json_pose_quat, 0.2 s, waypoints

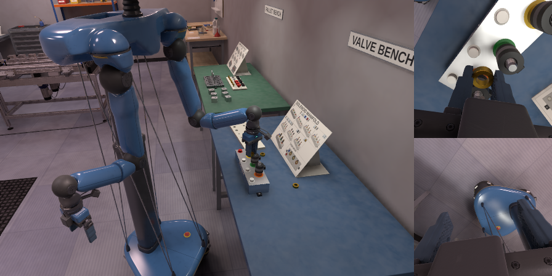R 43 -513 152, 0 0 -100, -99 12 0, 94. L 486 192 164, 0 0 -100, 52 86 0, 29. Base. Camera 761 -950 959, -35 78 -52, 92 40 -3
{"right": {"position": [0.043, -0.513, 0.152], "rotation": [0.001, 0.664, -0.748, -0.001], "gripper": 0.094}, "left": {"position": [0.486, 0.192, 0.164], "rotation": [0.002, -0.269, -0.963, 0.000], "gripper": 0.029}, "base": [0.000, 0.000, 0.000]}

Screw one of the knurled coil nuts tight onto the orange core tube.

{"left": {"position": [0.523, 0.171, 0.164], "rotation": [-0.001, -0.193, -0.981, -0.003], "gripper": 0.000}}
